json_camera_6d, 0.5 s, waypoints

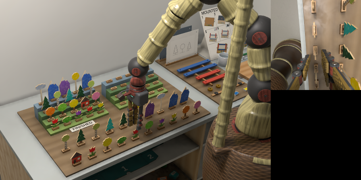R 2 143 1721, -3 84 55, -58 -46 67, 30. Base. Camera 1155, 4 -84 -55
{"arm": {"position": [0.002, 0.143, 1.721], "rotation": [-0.812, 0.296, -0.504, -0.583, -0.460, 0.670], "gripper": 0.030}, "base": [0.000, 0.000, 0.000]}

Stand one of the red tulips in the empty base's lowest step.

{"arm": {"position": [0.003, 0.178, 1.742], "rotation": [-0.816, 0.286, -0.502, -0.576, -0.464, 0.673], "gripper": 0.030}, "base": [0.000, 0.000, 0.000]}
